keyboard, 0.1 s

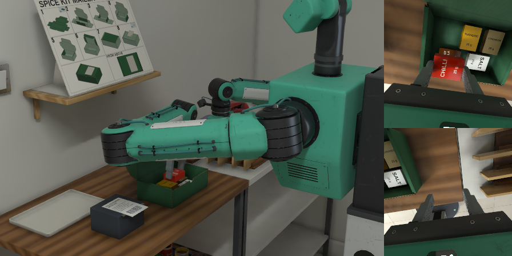R 107 710 1956, 1 100 0, 54 -1 84, 60. L -49 731 1769, -12 99 8, 53 0 85, 58. Base. Camera 1652, 0 31 95, 100 -1 0

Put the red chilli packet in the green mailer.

L> x12
